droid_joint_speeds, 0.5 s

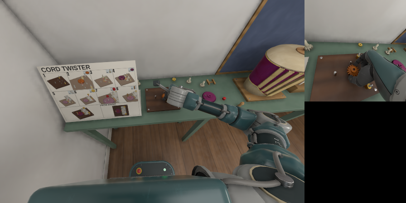R joints 43 48 -67 123 17 -83 105, 502 -103 817, 18 28 -94, 86 -50 1, 22, tips 16 21 124, 15 71 126, 6 45 63, -10 43 56, -22 42 50. Torso joints 654. Base. Camera 122 -7 1361, 53 -2 -85, -4 -100 0

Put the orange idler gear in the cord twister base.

[-0.02, -0.01, -0.01, -0.02, -0.03, 0.02, 0.01, 0.79, -0.002, -0.032, 0.006, -0.002, 0.032, 0.006, 0.000, 0.000, 0.000, 0.000, 0.000, 0.000, 0.000, 0.000, 0.000, 0.000, 0.000, 0.000, 0.000]
